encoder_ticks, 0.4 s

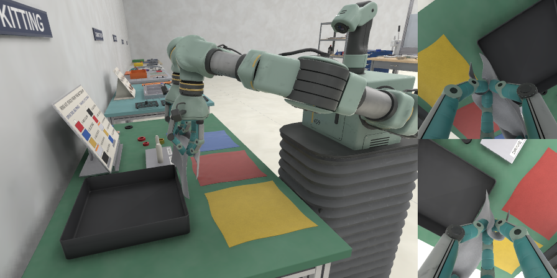R joints 111 16 -96 72 -114 113 18, 592 -81 212, 13 0 -99, -99 0 -13, 0, tips 0 -6 147, 5 6 148, -9 6 145. L joints 110 17 -93 72 -118 116 16, 594 90 212, 13 1 -99, 99 -1 13, 3, tips 0 11 144, 6 -3 143, -10 -6 142. Torso joints 314. Base. Camera 677 698 481, -21 -91 -37, -97 25 -5
3315,2234,959,2862,749,3335,2252,0,0,-6,147,5,6,148,-9,6,145,3299,2246,989,2867,705,3365,2227,3,0,11,144,6,-3,143,-10,-6,142,314,0,0,2048

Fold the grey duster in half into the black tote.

3303,2272,972,2982,775,3363,2322,11,0,11,137,-16,-9,131,9,-5,133,3282,2288,1004,2987,735,3394,2295,0,0,0,138,-9,5,133,1,0,136,314,0,0,2048
